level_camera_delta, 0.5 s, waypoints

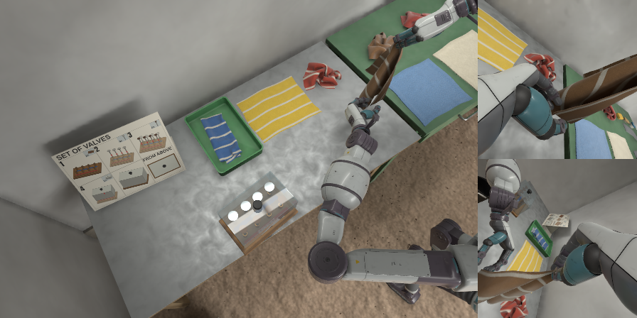R 503 841 810, -38 86 34, -85 -17 -50, 0, tips 20 52 154, 27 64 155, 6 61 154. L 472 1112 741, 76 32 57, 65 -25 -72, 31, tips 21 -32 153, 30 -84 155, 6 -84 155. Base. Camera 1268, -6 91 42, 100 6 0

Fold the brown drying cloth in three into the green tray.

R500500500500500500500t506533486i501479491m501490495 L521509518500500500495t501495500i500505499m500503499 B500500500
